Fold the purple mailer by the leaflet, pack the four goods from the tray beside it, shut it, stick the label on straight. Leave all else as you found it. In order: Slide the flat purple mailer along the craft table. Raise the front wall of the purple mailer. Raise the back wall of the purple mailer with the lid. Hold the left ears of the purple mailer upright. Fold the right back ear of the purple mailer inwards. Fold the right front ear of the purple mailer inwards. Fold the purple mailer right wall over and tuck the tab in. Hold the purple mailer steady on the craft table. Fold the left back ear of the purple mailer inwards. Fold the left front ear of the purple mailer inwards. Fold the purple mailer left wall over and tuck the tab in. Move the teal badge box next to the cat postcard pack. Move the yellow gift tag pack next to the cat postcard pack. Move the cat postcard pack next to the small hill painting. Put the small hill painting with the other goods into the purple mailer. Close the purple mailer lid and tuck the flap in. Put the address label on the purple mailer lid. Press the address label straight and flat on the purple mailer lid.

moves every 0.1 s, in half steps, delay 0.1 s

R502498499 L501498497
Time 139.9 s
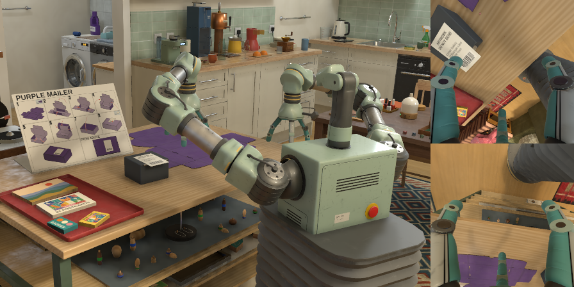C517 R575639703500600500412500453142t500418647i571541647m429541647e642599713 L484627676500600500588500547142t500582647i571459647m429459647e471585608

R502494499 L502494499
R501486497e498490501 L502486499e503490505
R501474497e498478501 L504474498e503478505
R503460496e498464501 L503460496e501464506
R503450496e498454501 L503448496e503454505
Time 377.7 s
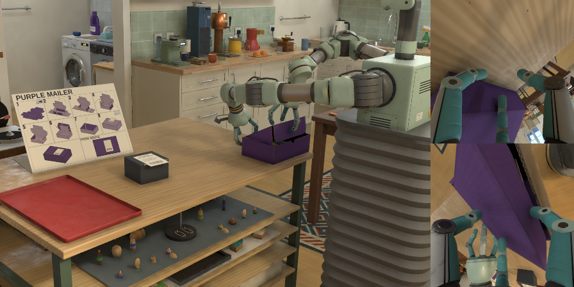C517 R574638768477595521475516404080t500452647i552531646m470517646e639559797 L539658783526587541446478581060t500538647i533481646m467481646e546592693

R495510504496500495500
R499518503496500495500
R502524499496500495500t500501500i493495501m501500500
R504526498t500502500i491495501m502499500
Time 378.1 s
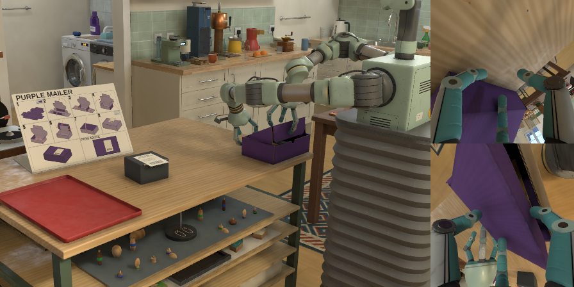C517 R573641768480596518476513404080t500452647i552531646m470517646e639562798 L539658783526587541446478581061t500538647i533481646m467481647e546592693

R505526496499500498500t500508499i485491500m508496498
R506524495499500498500t500509499i483490500m509495498 Lm499492500
R507518497499500498500t500498500i488493500m490507502
Ri488494499m486510502
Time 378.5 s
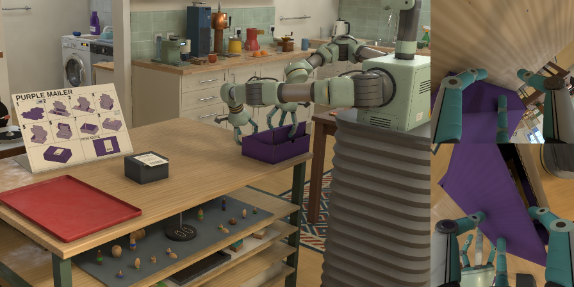C517 R573644768480596517476512404071t500460646i549527647m470515644e638564798 L539658783526587541446478581061t500538647i533481646m467481647e546592693

Ri487494499m485512503
R501504502i487493499m488512502
Ri487492498m493508500 Lm498492499
Ri486491499m497505500
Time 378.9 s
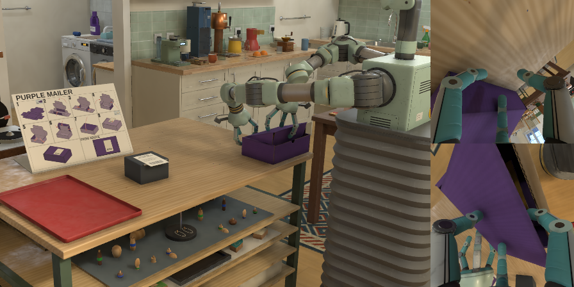C517 R574645767481597518476513404086t500454646i545527647m454527647e638565798 L539658783526587541446478581060t500538647i533481646m467481647e546592693

Ri486491499m502500500
Rt500499501m505496500
Ri488492498m507494500
Rm507494499 Lm497492501
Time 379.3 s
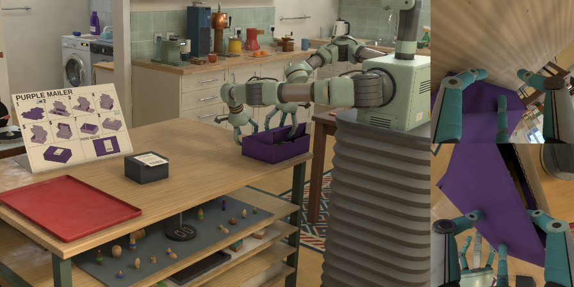C517 R574644768481597518476513404083t500453646i541524647m454527647e638564797 L539658783526587541446478581060t500538647i533481646m467481646e546592693

Ri489493498m507495499
Rm507497499
Rm506498500
hold
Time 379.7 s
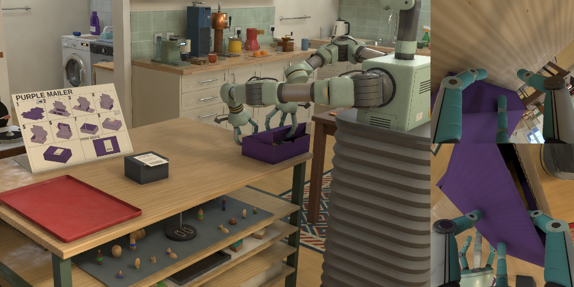C517 R574644768481596518476513404078t500453647i539523646m458523646e638564797 L539658783526587541446478581061t500538647i533481646m467481647e546592693

Ri491494499m506499500
hold
R504502500t500494500i497498500m501502501
R507502497t500483500i507503501m492508501
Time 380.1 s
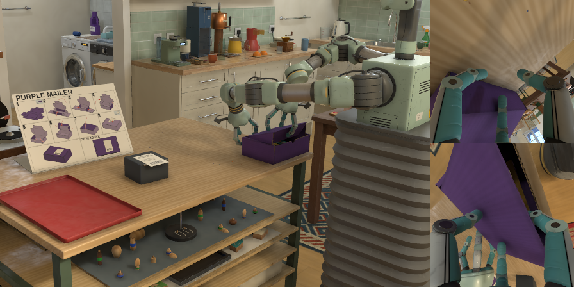C517 R574644768481596518476513404077t500453647i539522646m458523646e638565798 L539658783526587541446478581061t500538647i533481646m467481647e546592693

R509502496t500474499i518509502m482514501
R510502493t500479499i523512500m475518499e496498495
R509500491498500496500t500490500i520511499m478515497
R510496489496500495500t500498500i513508497
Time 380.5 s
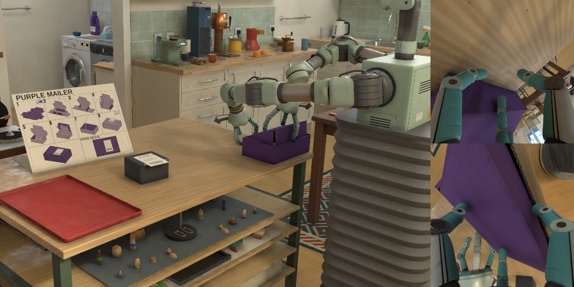C517 R575645767481597517476512404128t500427646i561534648m438538647e638565798 L539658783527587541446478581062t500538647i533481646m466478647e546592692

R512496488495500494500i504503498m499499499 Lm500498500
R514500487495500494500i498499500m505495501 Lm501500500
R515504489495500494500i496498501m506495501 Lm501501500
R516510486493500494500i496498501 Lm501504500
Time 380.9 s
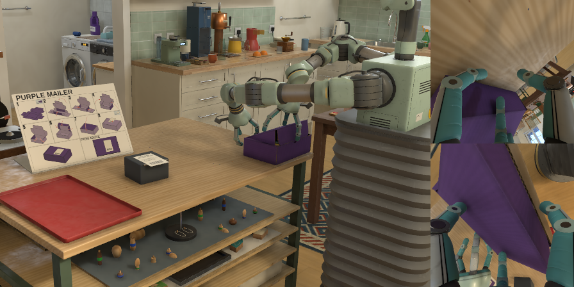C517 R576645765484598515477511403136t500424646i566538646m434538646e638564797 L539659782526587541447478582063t500538647i533481646m466475647e546592692

R517512485492500493500i498499500 Lm501505500
R517516485492500493500t500508502i491495502m509495502
R515516489491502491500t500515503i483491503m518490503 Lm501503500
R513516490492502493500t500517503i481489503m521489503
